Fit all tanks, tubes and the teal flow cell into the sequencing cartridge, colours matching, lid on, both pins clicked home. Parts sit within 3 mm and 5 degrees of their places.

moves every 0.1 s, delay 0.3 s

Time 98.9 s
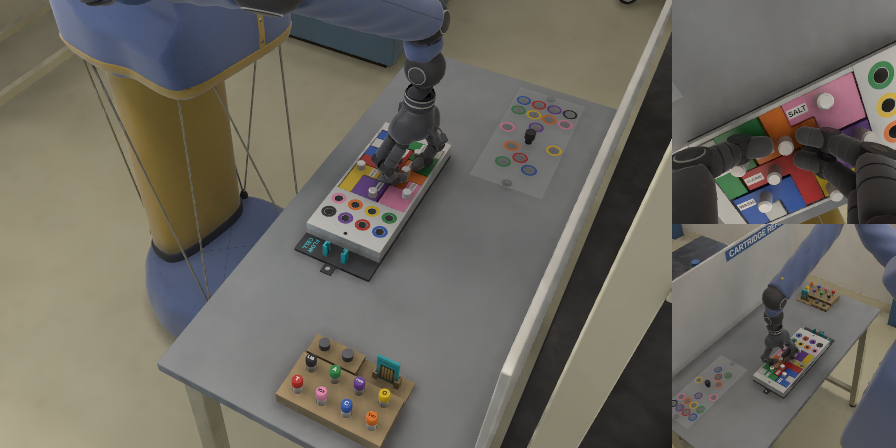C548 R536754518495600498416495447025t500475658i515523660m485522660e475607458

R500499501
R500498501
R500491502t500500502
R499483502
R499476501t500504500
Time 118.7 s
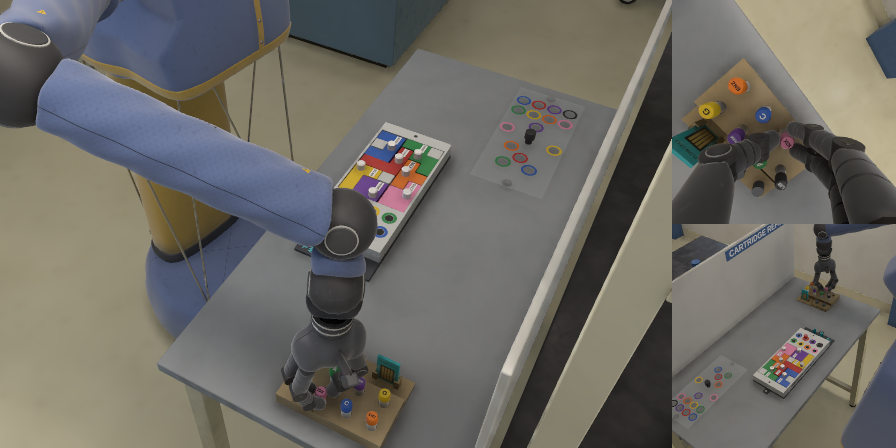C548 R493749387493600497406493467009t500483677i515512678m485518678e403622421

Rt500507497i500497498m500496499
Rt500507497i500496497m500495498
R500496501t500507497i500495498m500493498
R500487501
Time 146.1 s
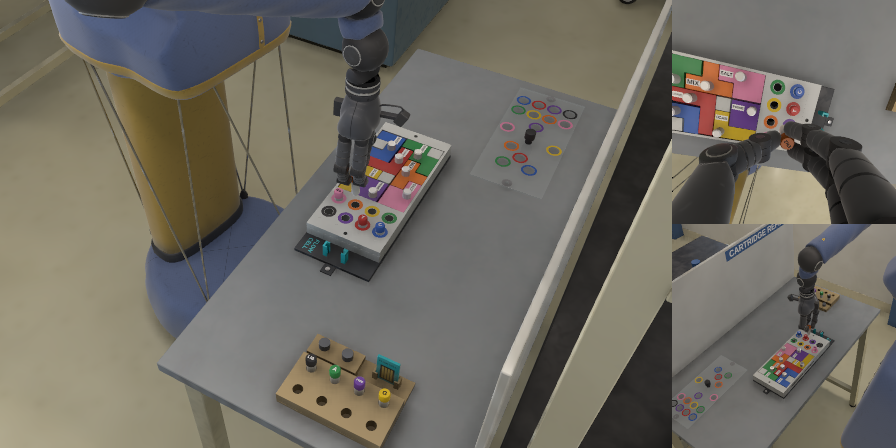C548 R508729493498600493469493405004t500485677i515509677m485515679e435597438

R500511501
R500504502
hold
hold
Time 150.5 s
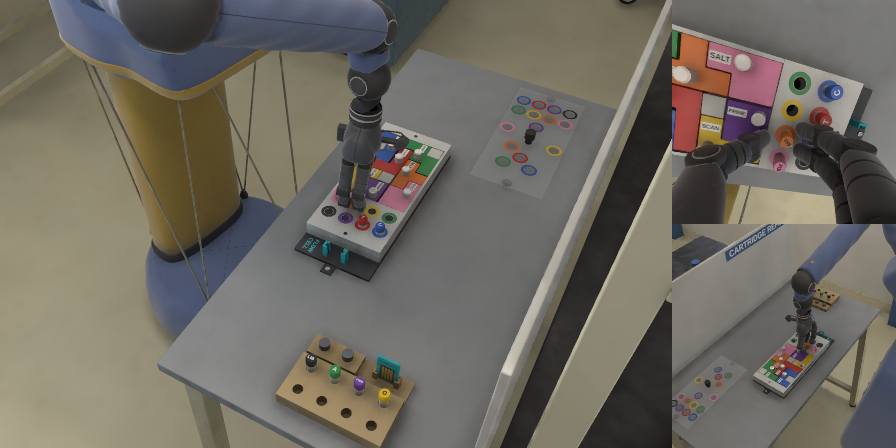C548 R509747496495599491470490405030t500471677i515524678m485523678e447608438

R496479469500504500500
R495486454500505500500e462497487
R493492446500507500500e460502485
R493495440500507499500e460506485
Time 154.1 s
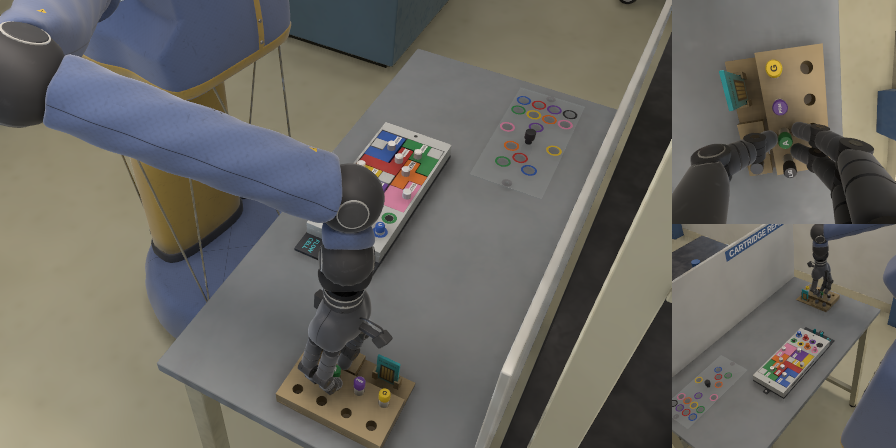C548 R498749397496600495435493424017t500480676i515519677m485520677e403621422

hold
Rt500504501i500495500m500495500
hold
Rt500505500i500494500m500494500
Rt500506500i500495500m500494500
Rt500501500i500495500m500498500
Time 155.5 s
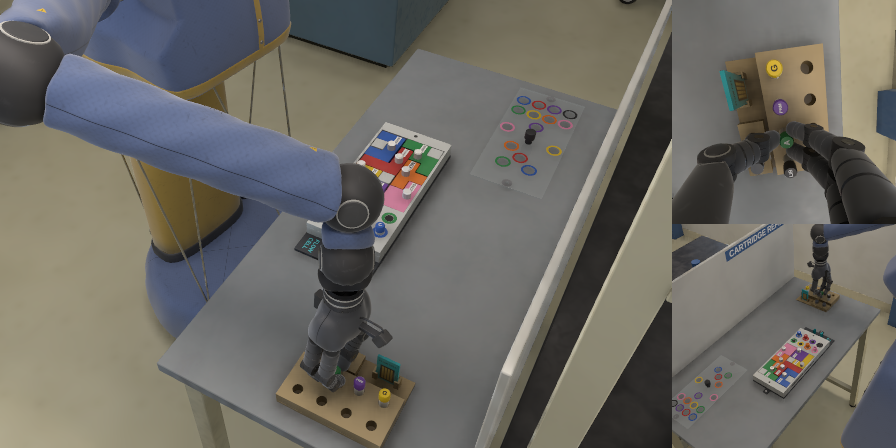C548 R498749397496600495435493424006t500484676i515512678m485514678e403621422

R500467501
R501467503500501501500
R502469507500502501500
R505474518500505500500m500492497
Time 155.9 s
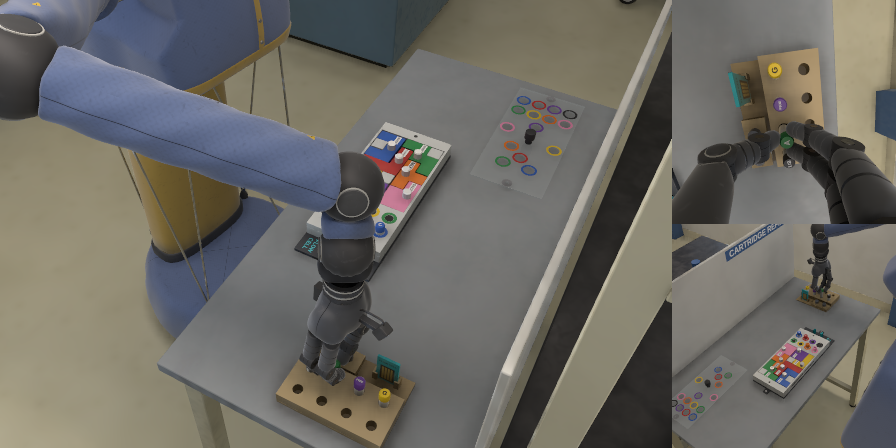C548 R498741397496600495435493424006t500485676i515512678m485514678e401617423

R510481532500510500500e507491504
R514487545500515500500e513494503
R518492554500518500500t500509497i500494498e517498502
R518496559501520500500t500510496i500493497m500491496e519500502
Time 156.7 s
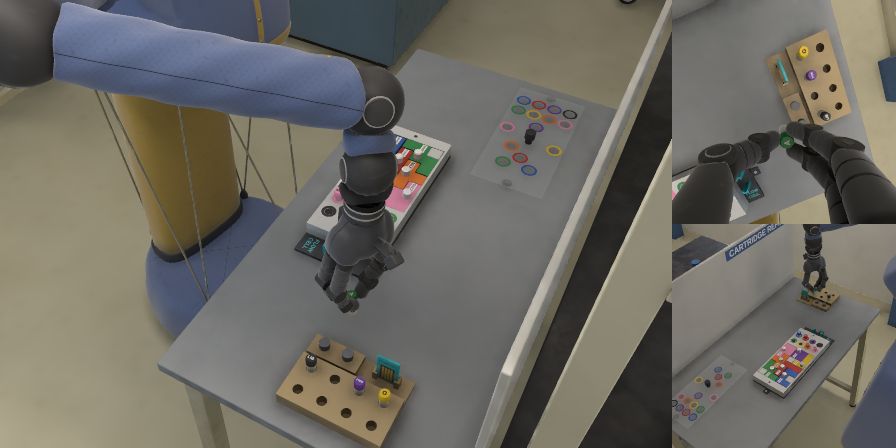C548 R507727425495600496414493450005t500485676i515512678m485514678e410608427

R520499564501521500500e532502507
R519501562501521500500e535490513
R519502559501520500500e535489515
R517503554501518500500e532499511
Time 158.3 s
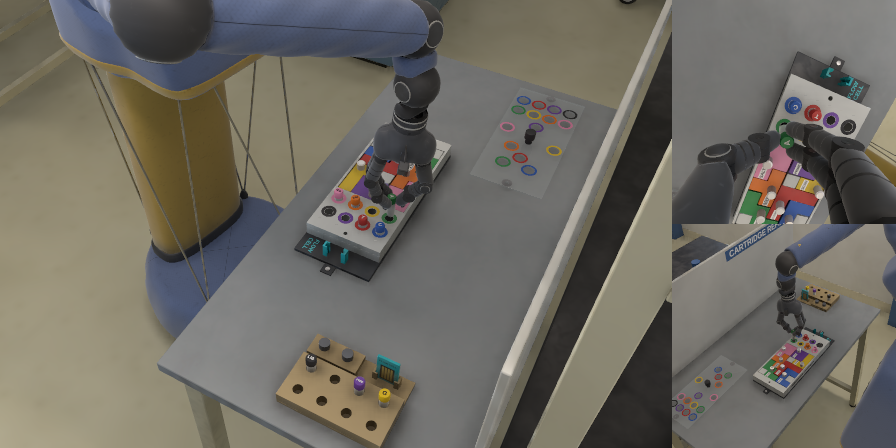C548 R526738485493600501402493518005t500485676i515511678m485514678e445610437

hold
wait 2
R499503502500500502500
R499507503501500503500
R499509503e506505501
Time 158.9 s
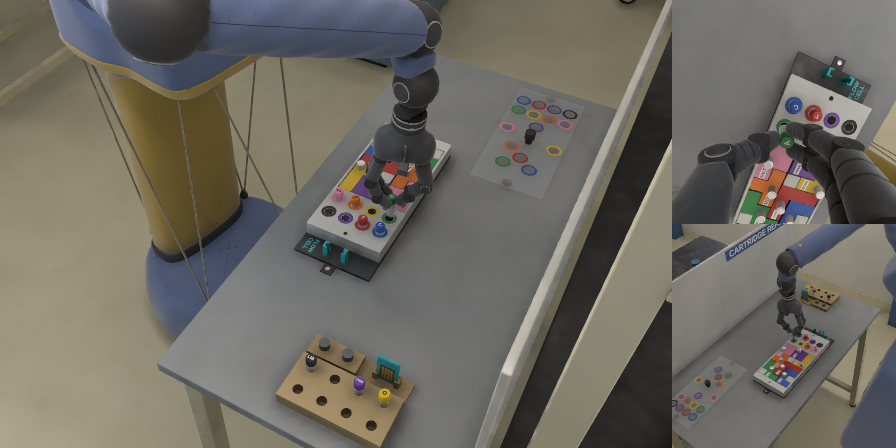C548 R526739485493600501402493518005t500485676i515511678m485514678e444610436

R500508502
R500504501
hold
hold
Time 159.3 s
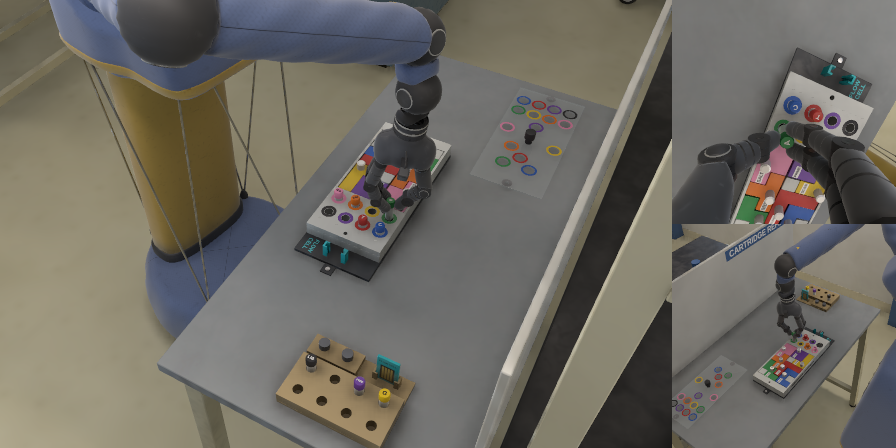C548 R526742485491600502402490518005t500485676i515511678m485514678e446611437

hold
R500506502
R500513501
R500514501
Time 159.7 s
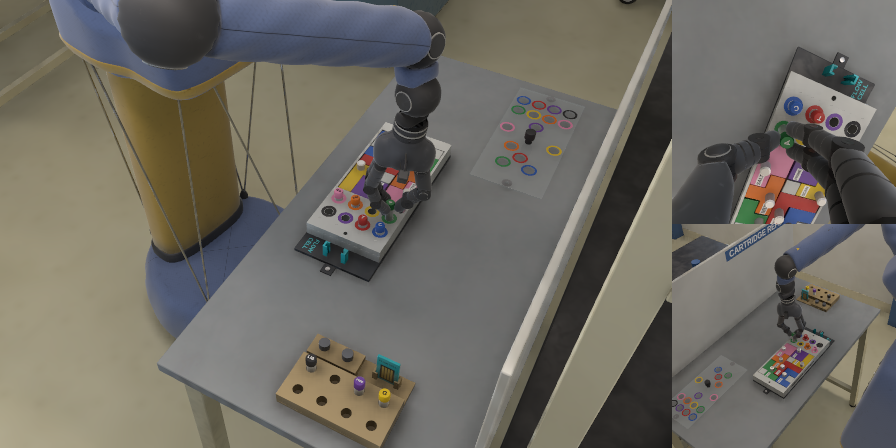C548 R526743485491600502402491518005t500485676i515511678m485514678e447612437

R500510501
R499505502
hold
Rt500508497
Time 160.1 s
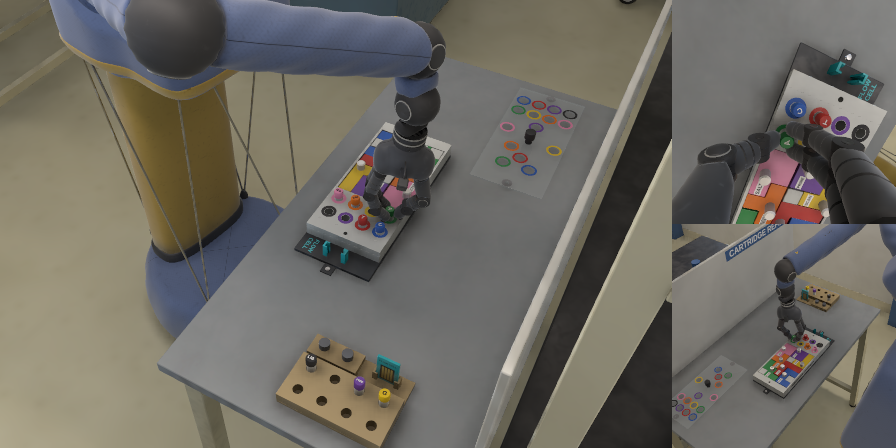C548 R526748485491600502402491518005t500485676i515511678m485514678e448615436

R500499501i500496498m500491496
hold
hold
Rt500504498i500498499m500495498
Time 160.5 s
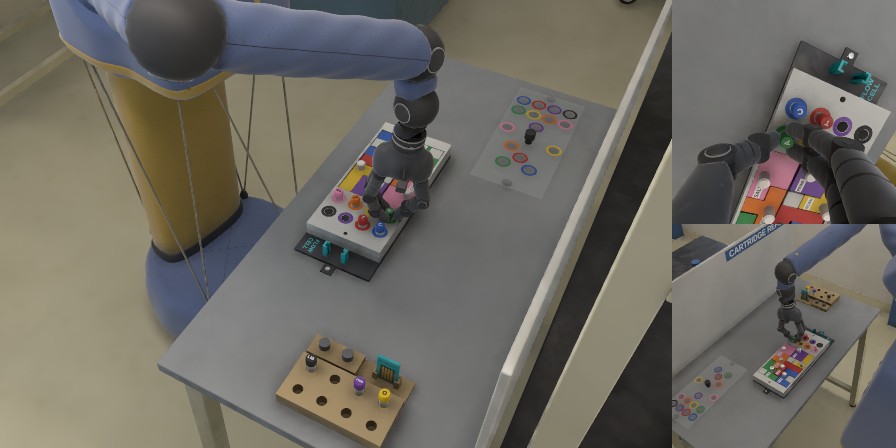C548 R526749485491600502402491518005t500485676i515511677m485514678e448616436

Rt500500501i500500501m500500501
Rt500498500i500502500m500502500
Rt500497500i500503500m500503500
Rt500496500i500504500m500504500
Rt500495500i500507500m500505500
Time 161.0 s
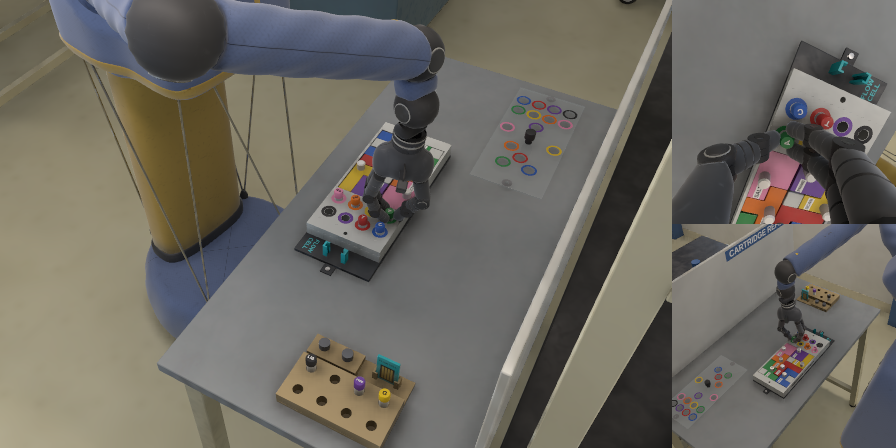C548 R526749485491600502402491518007t500484677i515512678m485515679e448616436

Rt500494500i500507500
Rt500494500i500504500
hold
Rt500497501
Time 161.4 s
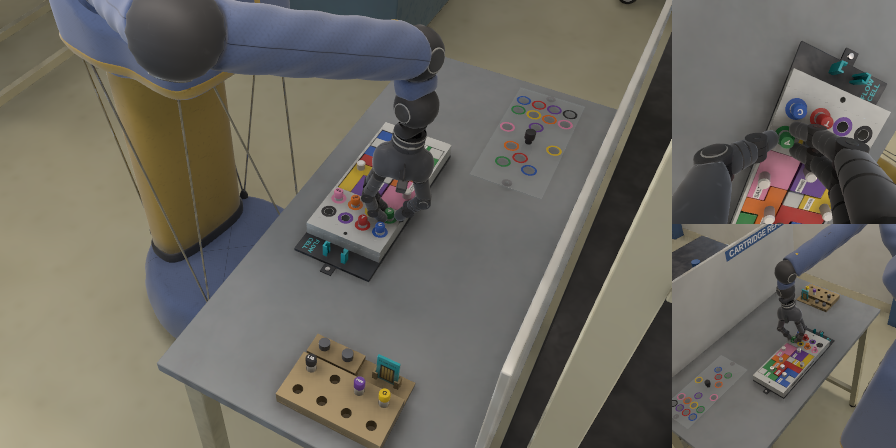C548 R526749485491600502402491518017t500480676i515518678m485520678e448616436

hold
R500498501t500501501
Rt500503500m500499500
R500497502
R500492502
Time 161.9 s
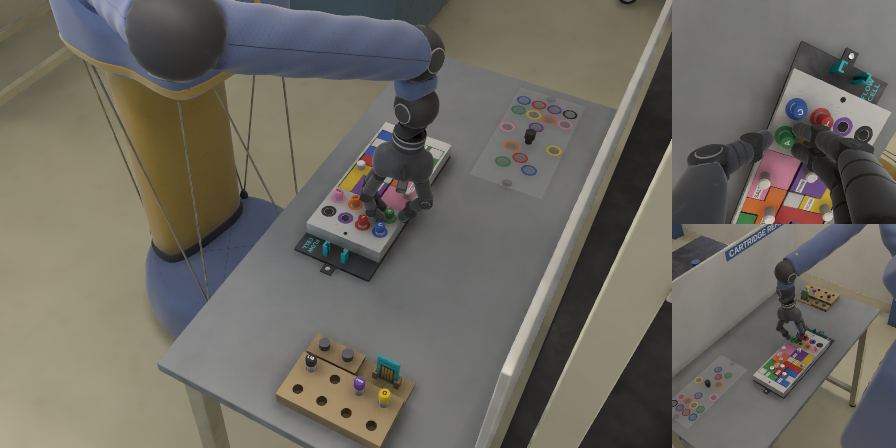C548 R526749485491600502402491518023t500475677i515520678m485521678e448616436

R500482502
R499475500
R499472498
R497474488500499500500e488485501
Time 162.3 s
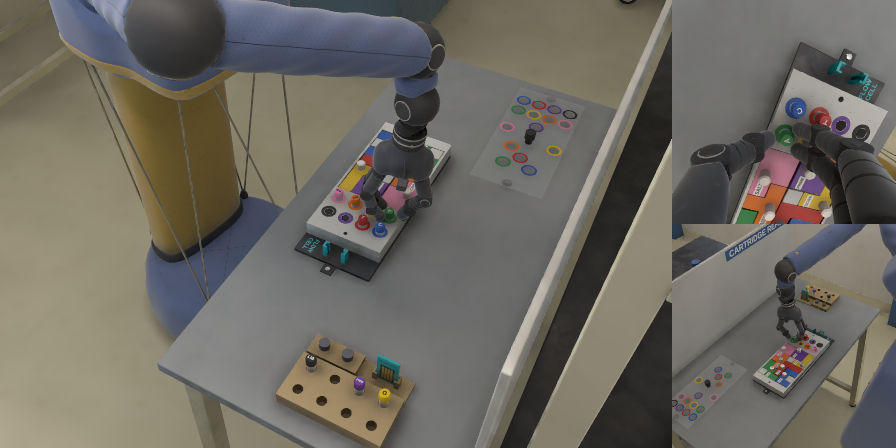C548 R526747485491600502402491518020t500478677i515520678m485520678e448615436

R495479472500496500500
R492486457500494500500
R489491447500494500500
R489495442500493500500e473499491
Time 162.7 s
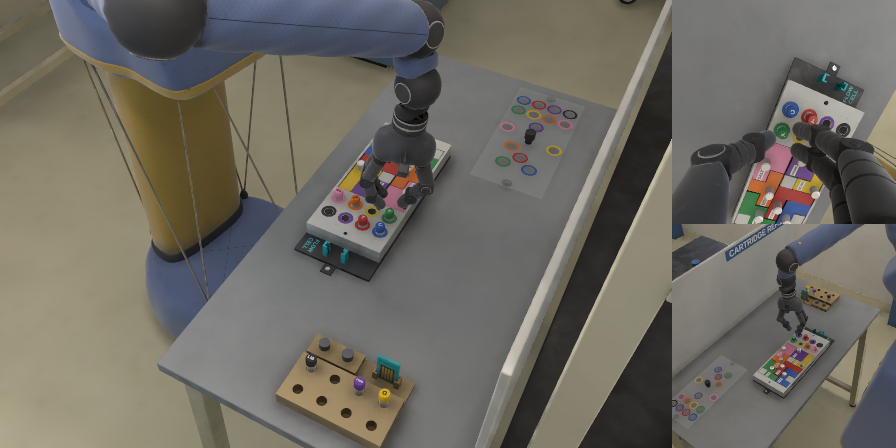C548 R525736481491600501402491517019t500478677i515520678m485520678e443608436

R489497440499493500500e475499492
R489498439499493499500e477501493
R488499440499492499500e479502493
R487498439499492500500
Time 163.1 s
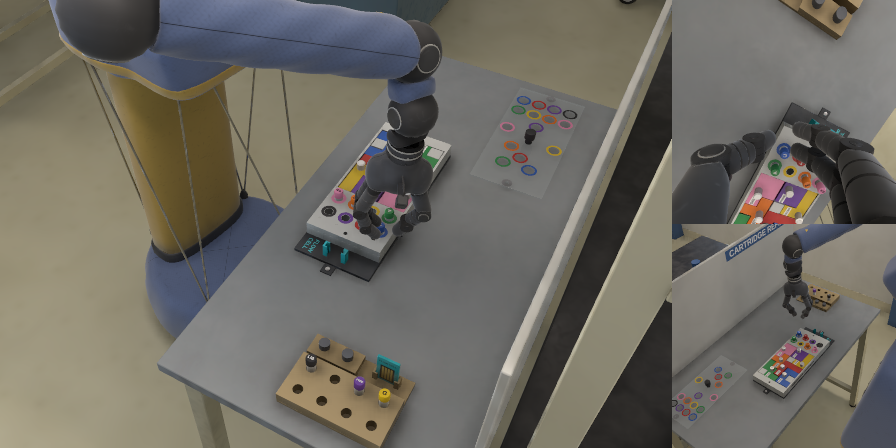C548 R520733454491600501401491505019t500478677i515520678m485520678e429606432

R488498439499492500500
R489499439498493499500
R489499440498493499500e492504497
R489500444499493499500e496503498
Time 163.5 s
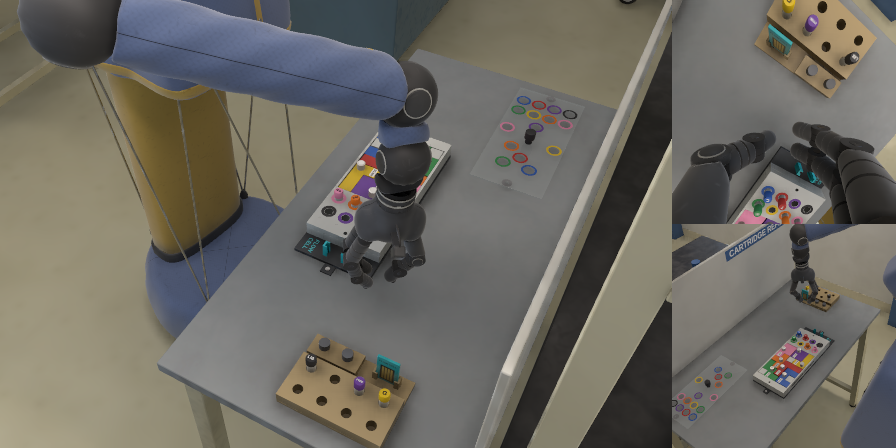C548 R515733427492600501401492494019t500478677i515520678m485520678e420607429

R490502449499493500500
R492507457498494500500
R494512467498496500500e501521493
R496514479499498499500e499526491
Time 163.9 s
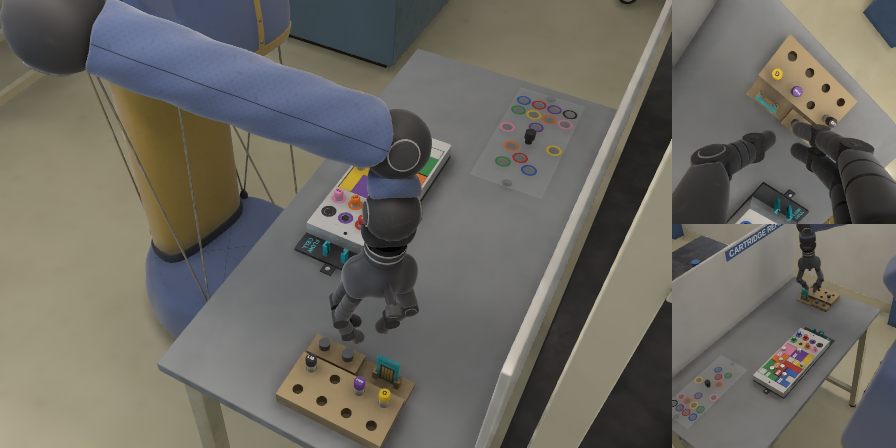C548 R511734404493600500401493485019t500478677i515520678m485520678e417607428

R498513491e501519494
R500508499e503511497
hold
hold
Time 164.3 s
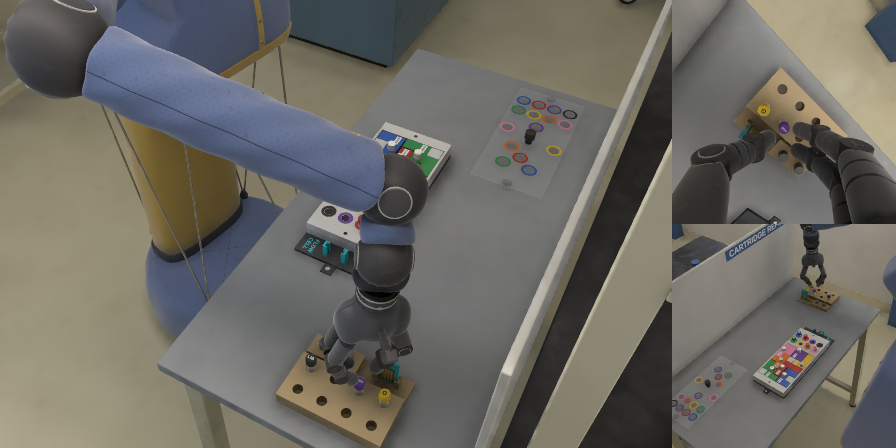C548 R508740390493600499402493480019t500478677i515520678m485520678e417615425

R500498502
hold
hold
hold
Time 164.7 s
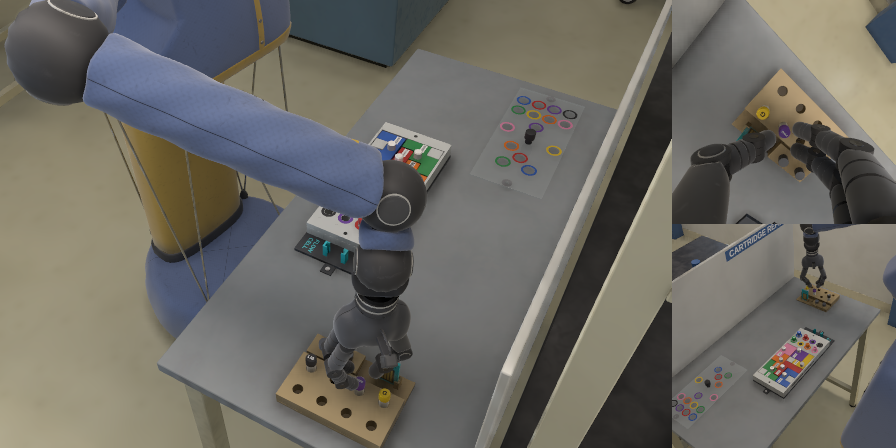C548 R509741391494600499402493480019t500478677i515520678m485520678e417616425

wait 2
R500508502500499501500
R499517503
R499519502
R499513501
R500506502
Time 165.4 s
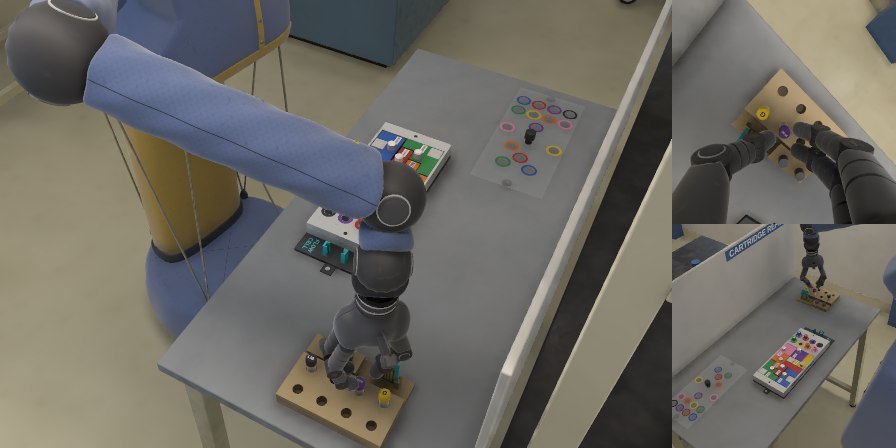C548 R509744391493600499403493479019t500478677i515520678m485520678e418618425

hold
R500498502
hold
Rt500504500i500497501m500495500
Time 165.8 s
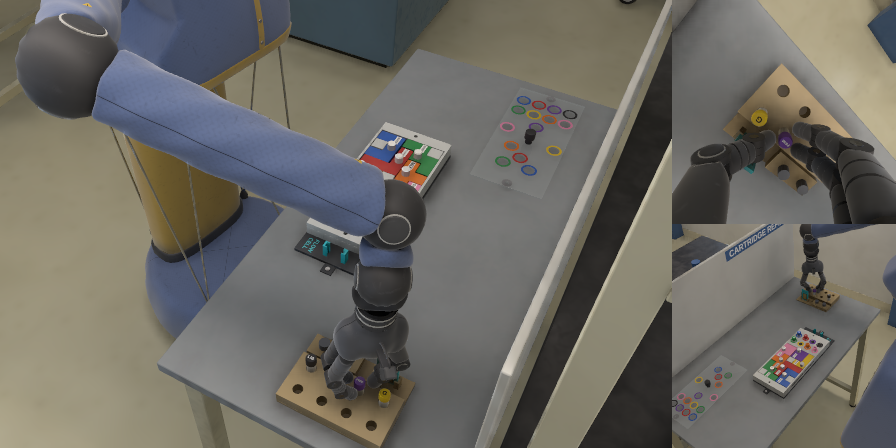C548 R508749391493600499403493479019t500478677i515520678m485520678e418620424

Rt500505500i500496501m500494500
Rt500505500i500495500
Rt500505500i500494500m500494500
Rt500505500i500494500m500494500
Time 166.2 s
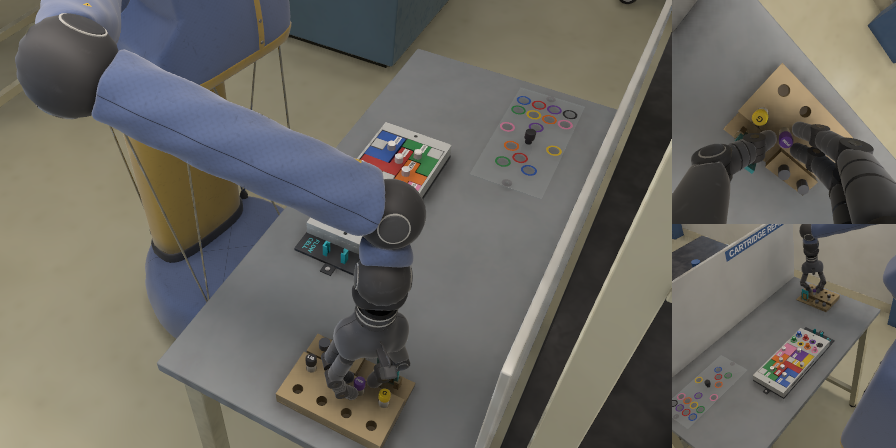C548 R508749391493600499403493479014t500481677i515518679m485517678e418620424

Rt500501499i500499499m500499499
Rt500505498i500497498m500496498
Rt500509495i500494496m500493496
R500497501t500512495i500492497m500491496
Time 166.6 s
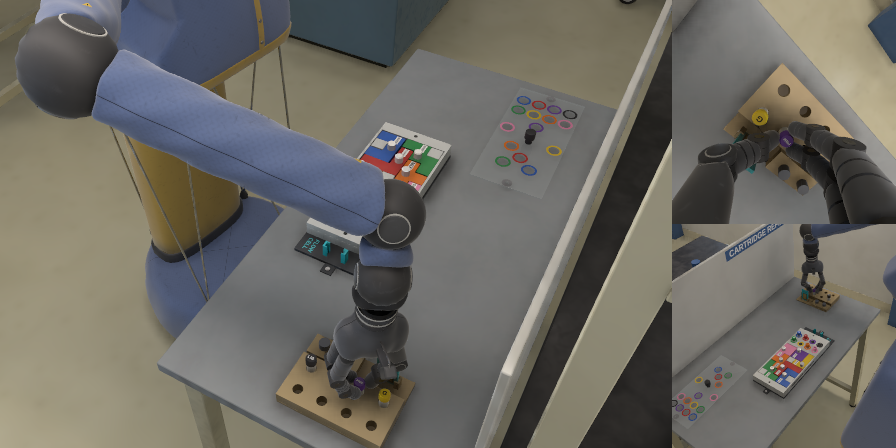C548 R508749391493600499403493479008t500484677i515514679m485513679e418620424

R500487502
R500476502
R499468502i500492497m500491497
R499466502
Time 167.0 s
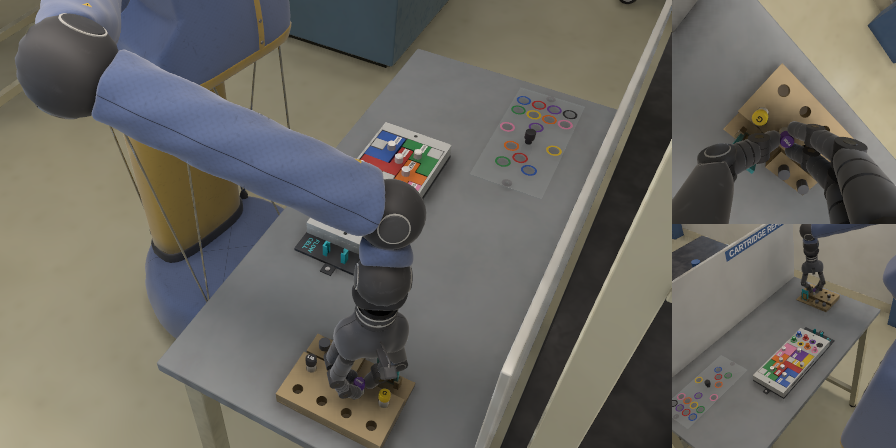C548 R509748391493600499403493479006t500485676i515514678m485512678e418619424

R500466502
R500468504
R500473517500499500500e497486504
R499479532e494486504
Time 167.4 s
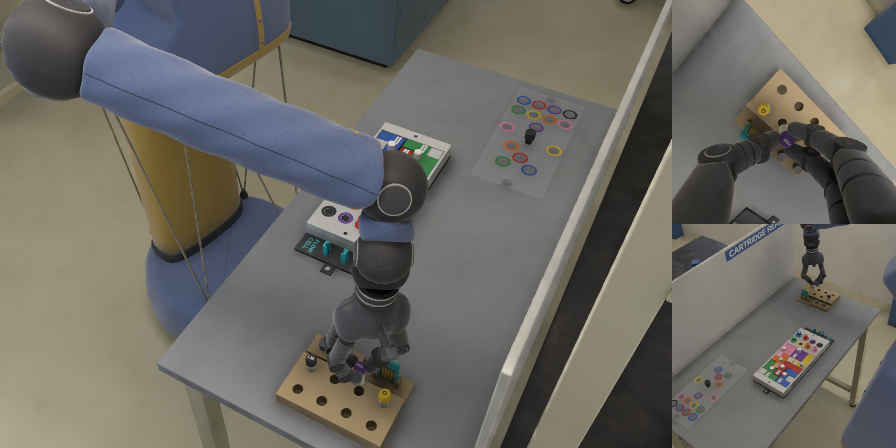C548 R508734391493600499403493479005t500485676i515514678m485512678e415613426

R498485545499498500500
R497491554500498501500
R497495561501498501500
R497498565501497501500
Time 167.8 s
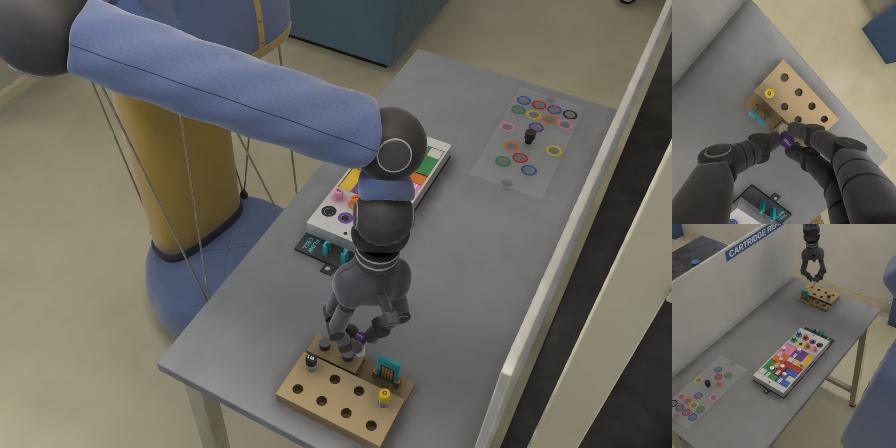C548 R508726403493600498403493477005t500485676i515514678m485512678e411606428

R497499567501497500500e500497501
R497499568501498500500e504496502
R497499569501498500500e507498502
R497499569501497501500e512498503
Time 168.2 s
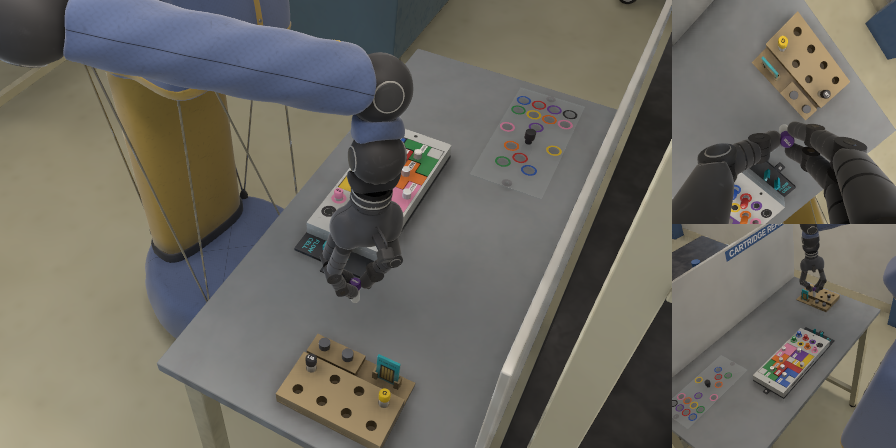C548 R507724426493600497404492474005t500485676i515514678m485512678e409605428

R497500568501497501500e516498504
R498500566502497500500e518498505
R498503560502498500500
R498505554501498500500
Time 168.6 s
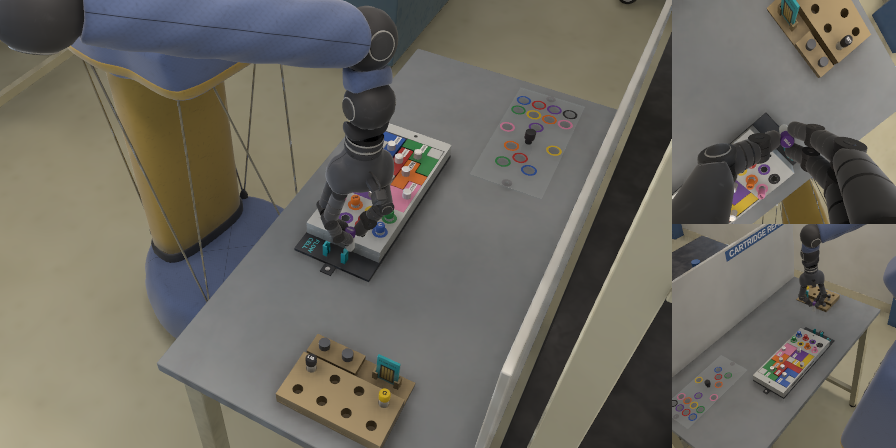C548 R505724458493600496405492470005t500485676i515514678m485512678e414601430

R498511545
R499516535501499501500
R499521520
R500522508e509515496
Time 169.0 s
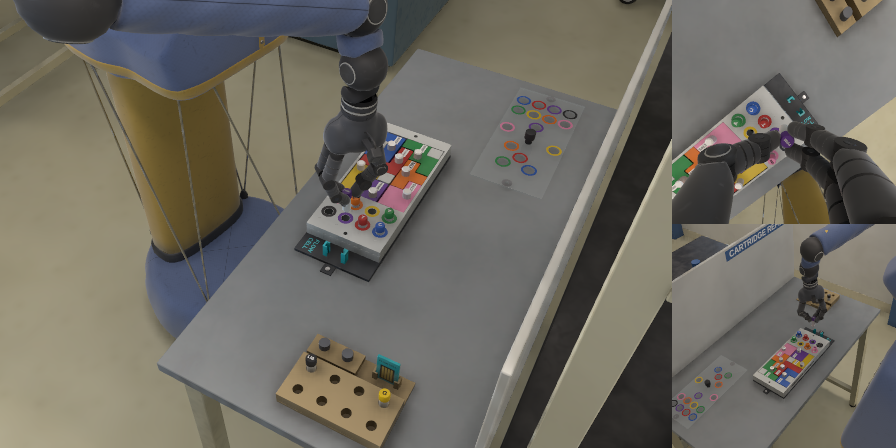C548 R504727481493600496406493467005t500485676i515514678m485512678e423601433

R500520502e504513495
R500514501e501511495
R500507502e499507496
hold
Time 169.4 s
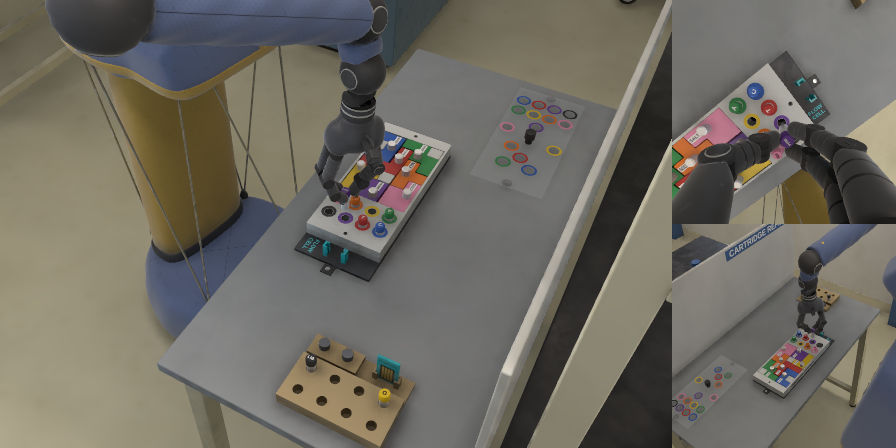C548 R504737485492600497406492466005t500485676i515514678m485512678e430606432

hold
hold
hold
R500499501500500500500
hold
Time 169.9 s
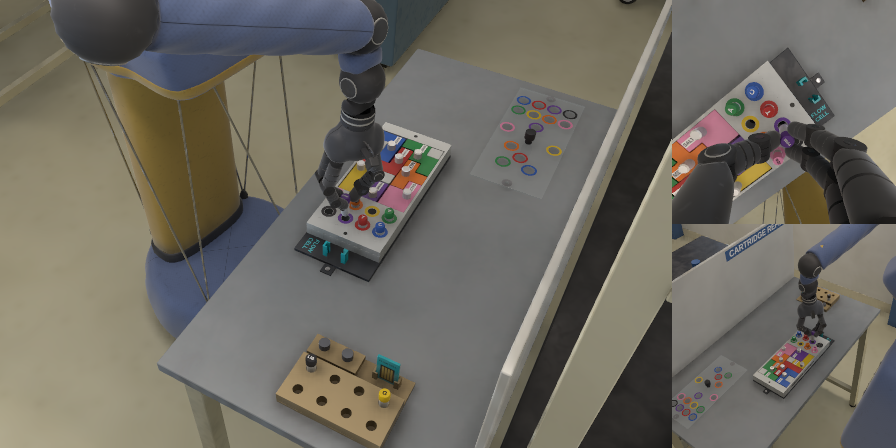C548 R504739486493600497406492466005t500485676i515514678m485512678e430607432

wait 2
R501502502499500501500
R502506502499500502500
R502509502
R500508501
R499505501
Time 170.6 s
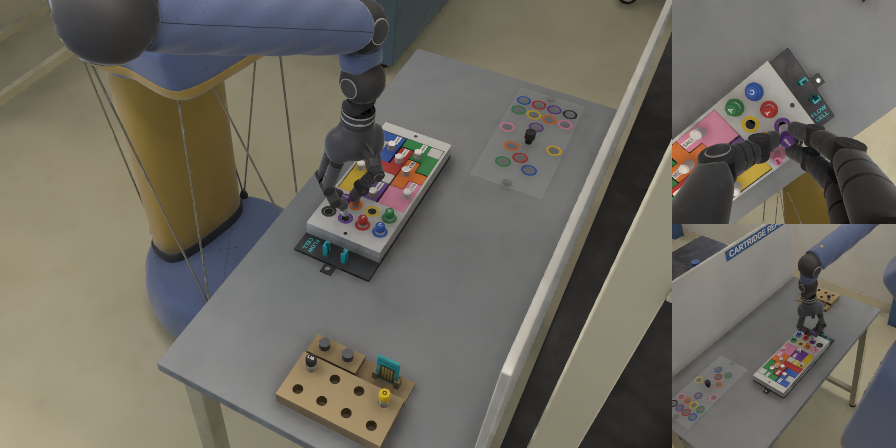C548 R504740486492600497406491466005t500485676i515514678m485512678e432608432

hold
hold
hold
R500506502
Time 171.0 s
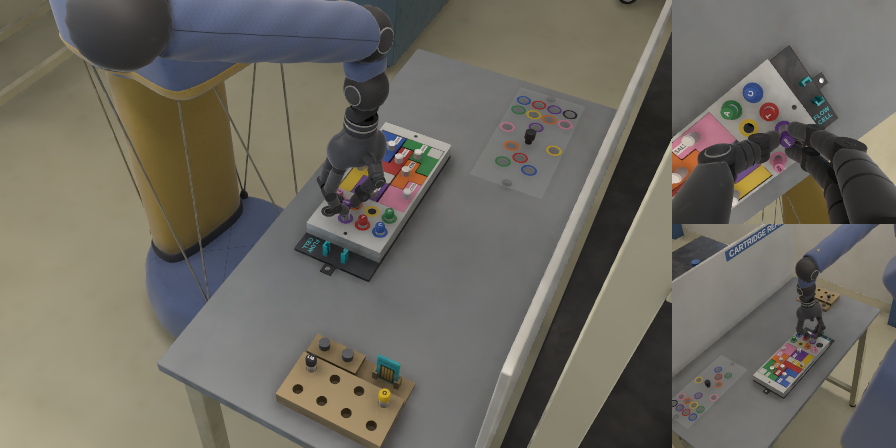C548 R504743485491600497406490466005t500485676i515514678m485512678e433610432

R500513501
R500514501
R500510501
R500505501
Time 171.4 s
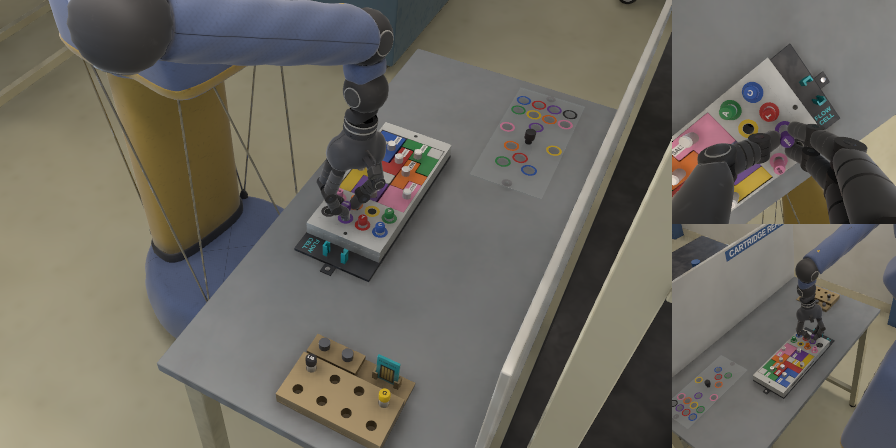C548 R504746486491600497406490466005t500485676i515514678m485512678e434612432

hold
R500499502
hold
hold
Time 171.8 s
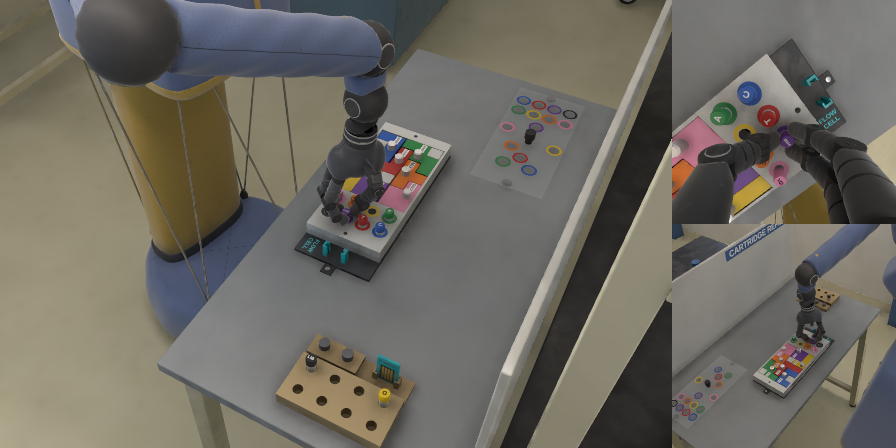C548 R504749485491600497406490466005t500485676i515514678m485512678e435614431

hold
Rt500505498i500496499m500495498
R500498501t500499500i500499500m500499500
Rt500498500i500502500m500502500
Rt500498500i500503500m500503500
Rt500497500i500504500m500504500
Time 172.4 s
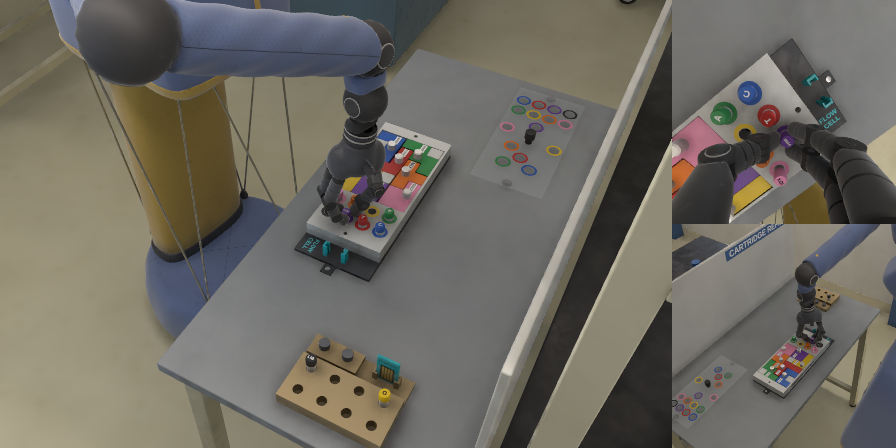C548 R504749486491600497406490466005t500485676i515514678m485512678e435614431

Rt500497500i500504500m500504500
Ri500503500
Rt500498500
hold
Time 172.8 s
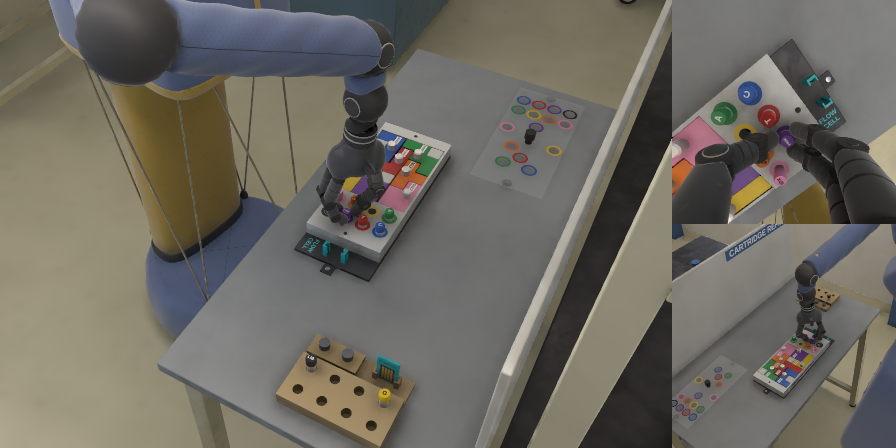C548 R504749486491600497406490466012t500482676i515517678m485516678e435614431

hold
hold
hold
hold
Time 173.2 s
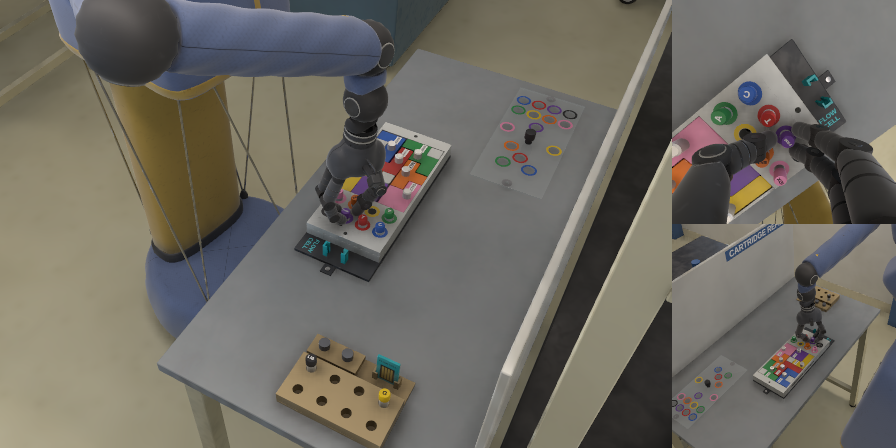C548 R504749486491600497406490466016t500480676i515519678m485518678e435614431

R500498501
R500492501e498494502
R499482502m500502500
R498475497
R497474487500499500500
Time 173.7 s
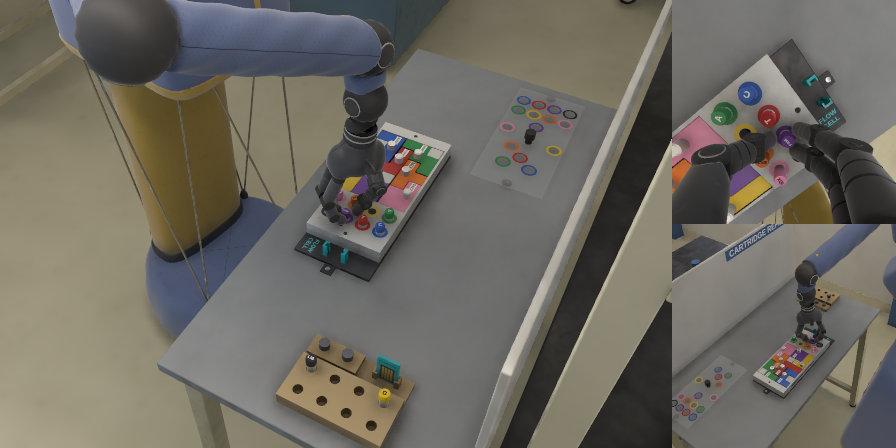C548 R504748485491600497406490466017t500479676i515519678m485518678e435612432

R494479471
R491485455500498500500t500499500i500501500e464495492
R489491443500497500500e460499490
R488495437500497499500e460504490
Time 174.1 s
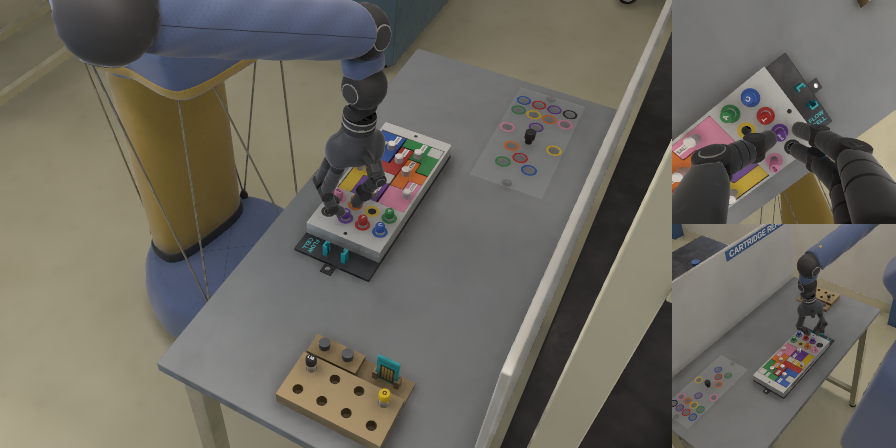C548 R503738479491600497407491465018t500479676i515519678m485519678e427607431

R487497435499497499500
R487498435499497500500
R487498435499497500500
R487499435499497499500e474506496
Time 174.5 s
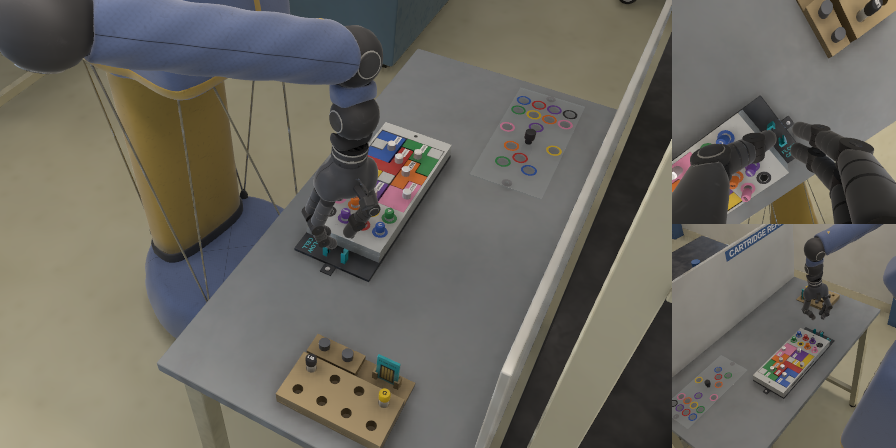C548 R498736452492600498408492461019t500478676i515520678m485520678e409608427

R488499436499497499500e479505497
R489500440e486506497
R490503447498498500500
R492505456498498499500
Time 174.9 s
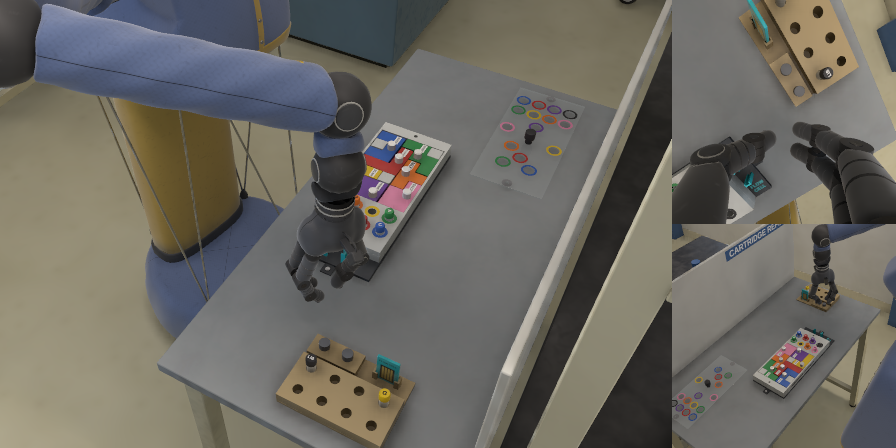C548 R493736427493600498410493458019t500478676i515520678m485520678e400610425

R494508470499498499500
R497509484499499500500
R499507495
R500503500
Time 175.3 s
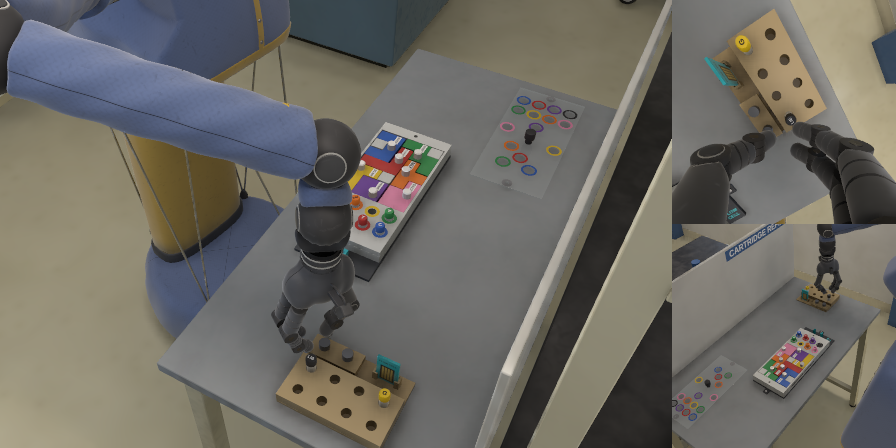C548 R489739404494600498411494455019t500478676i515520678m485520678e394613423

hold
hold
hold
hold
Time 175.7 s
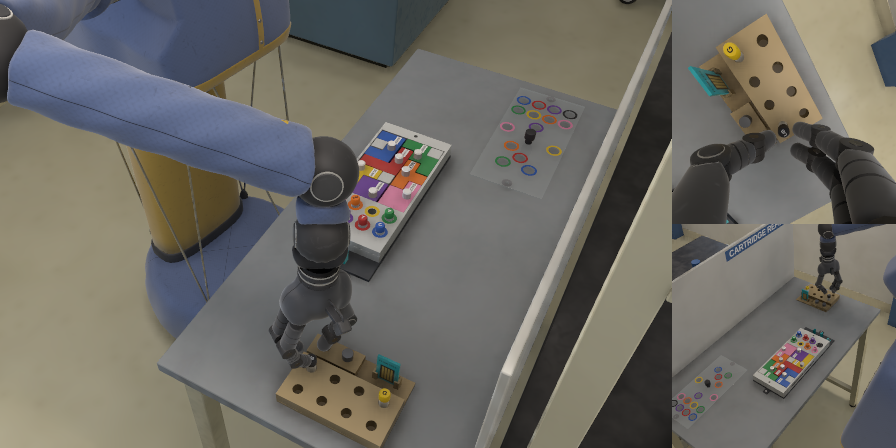C548 R488741402494600497411493455019t500478676i515520678m485520678e394614423

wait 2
R501507502
R501516502
R500519501
R500514501
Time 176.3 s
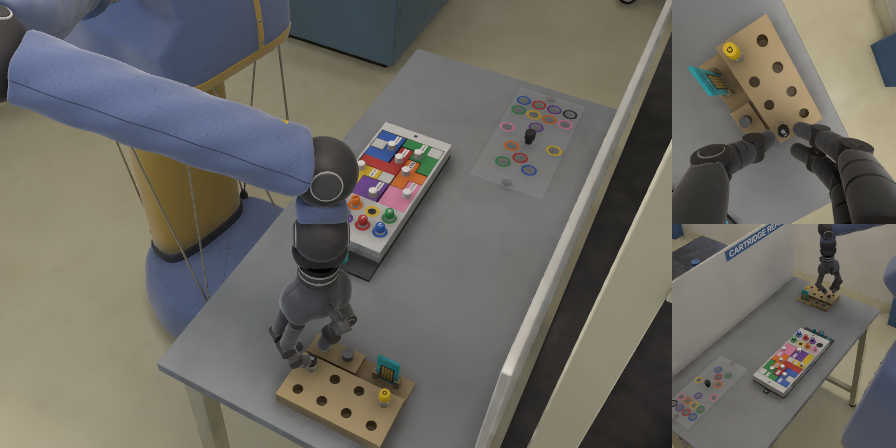C548 R489742402494600497411493455019t500478676i515520678m485520678e395615423

R500507502e501511497
Re500507498
hold
hold
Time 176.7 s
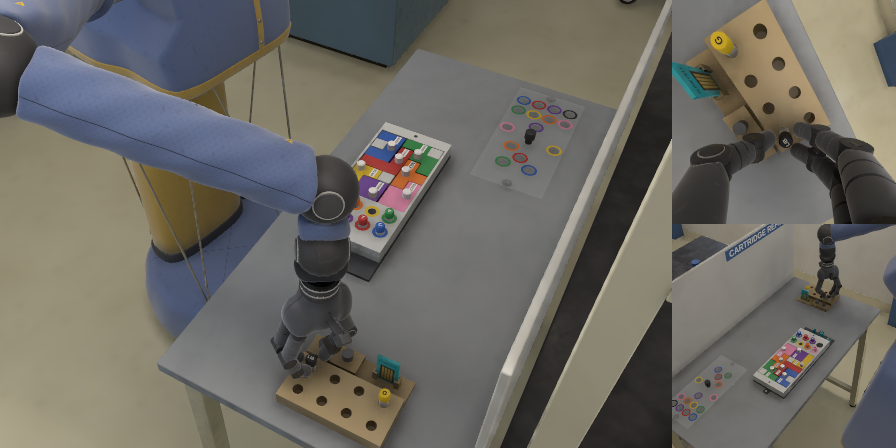C548 R489749402494600497411493455019t500478676i515520678m485520678e396619421

Rt500503500i500496500m500496500
Rt500504500i500495500m500495500
Rt500504500m500495500
Rt500504500i500495500m500495500
Rt500504500i500495500m500494500
